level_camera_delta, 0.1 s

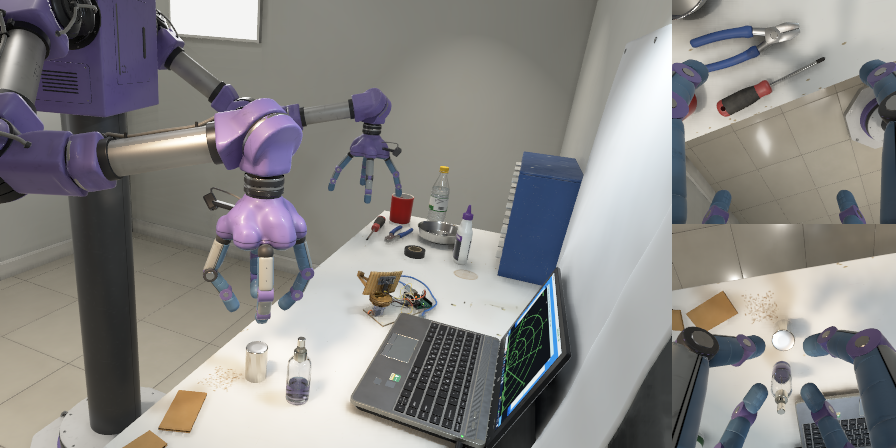R -92 374 686, 0 100 0, 97 0 24, 62, tips 0 -41 179, 41 0 179, 0 41 179, -40 0 178. L 129 377 1495, 0 100 0, 1 0 -100, 195, tips 0 110 179, 110 0 179, 0 -110 179, -110 0 179. Camera 1270, 3 32 95, 100 -9 0

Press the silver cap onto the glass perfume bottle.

R500510500t500500500i500500500m500500500r500500500 L500500500
